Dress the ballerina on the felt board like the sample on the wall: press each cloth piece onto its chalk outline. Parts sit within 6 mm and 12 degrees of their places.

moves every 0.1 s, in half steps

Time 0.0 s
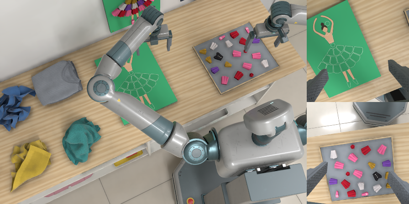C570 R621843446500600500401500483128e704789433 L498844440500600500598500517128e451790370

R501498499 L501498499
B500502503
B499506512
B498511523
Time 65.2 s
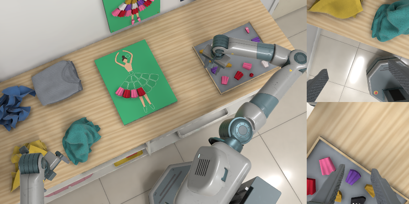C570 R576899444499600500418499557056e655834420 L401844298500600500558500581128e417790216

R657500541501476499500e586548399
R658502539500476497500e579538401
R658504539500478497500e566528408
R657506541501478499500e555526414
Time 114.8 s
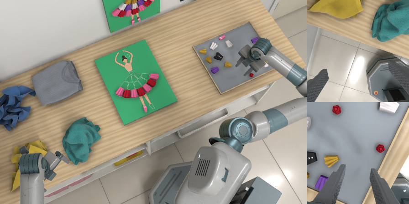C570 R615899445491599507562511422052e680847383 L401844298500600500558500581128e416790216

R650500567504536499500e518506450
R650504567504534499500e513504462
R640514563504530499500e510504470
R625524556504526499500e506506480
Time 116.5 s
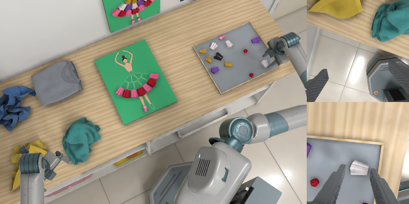C570 R649907460494599512539513409052e683850373 L401844298500600500558500581128e416790216

R496526496500506500500
R497532494
R499526496
R500516497501502501500
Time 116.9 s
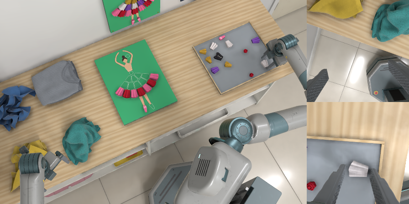C570 R649912460495599512537513408052e683851373 L401844298500600500558500581128e416790216

R500508497
hold
R500500497500500500482
hold
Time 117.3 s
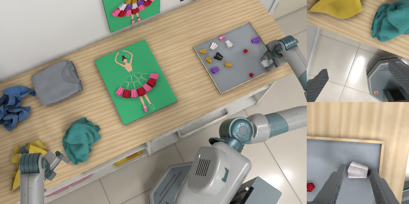C570 R649913460494599513536514408041e683852372 L401844298500600500558500581128e416790216

hold
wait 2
R500498500500500500493
R500498500500500500504
hold
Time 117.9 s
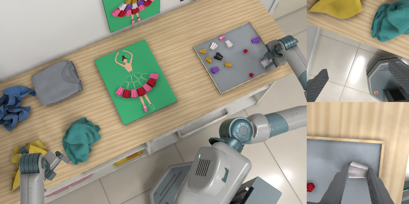C570 R649913460495599512536513408039e683851372 L401844298500600500558500581128e416790216

hold
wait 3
R500480497e500500500
R500460497e501492501
R490438496501496499500e501484507
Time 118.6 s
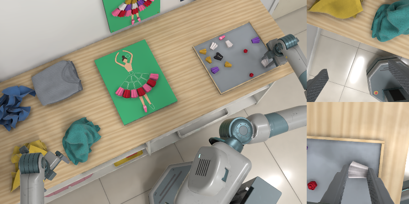C570 R649910460495599512536514408039e683851373 L401844298500600500558500581128e416790216

R475428492500490500500e500478514
R441434486500480500500e497480523
R404446480500472500500e493482533
R373466475500462500500e486488545
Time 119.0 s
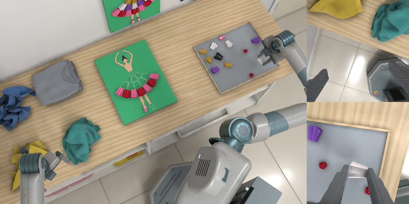C570 R638900458494599512547514413039e683848375 L401844298500600500558500581128e416790216

R351480471500456500500e480490557
R343490468499450501500e473490569
R339494466499446501500e468488578
R339498466499442501500e459482589
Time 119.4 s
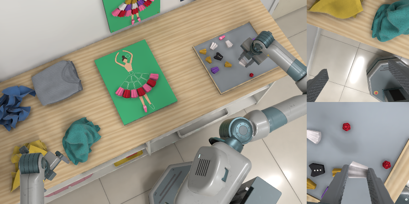C570 R612898453491599510569513429039e679846386 L401844298500600500558500581128e416790216

R337498468499440501500e449480599
R337498468500438503500
R337498468500436503500
R339498466500436503500
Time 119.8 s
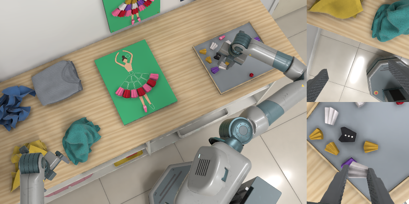C570 R585898449488599506590513458039e670842403 L401844298500600500558500581128e416790216

R339498466499434501500
R339498466499432501500
R337496468499432501500
R339498466500432503500
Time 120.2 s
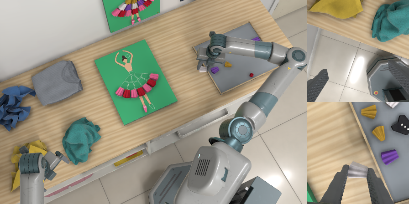C570 R559898444487599500599513495039e653833422 L401844298500600500558500581128e416790216

R337496468500432503500
R339498466500432503500
R337498468501432501500e333446582
R339498466501434501500
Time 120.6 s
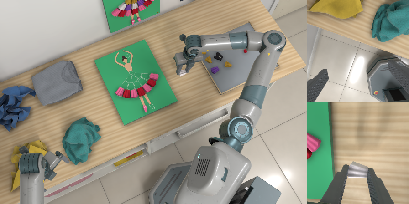C570 R532898439488599495593513533039e628825438 L401844298500600500558500581128e417790216

R339496469501434501500
R340496468499436501500
R337496468499438501500
R337498468500442503500e316472517
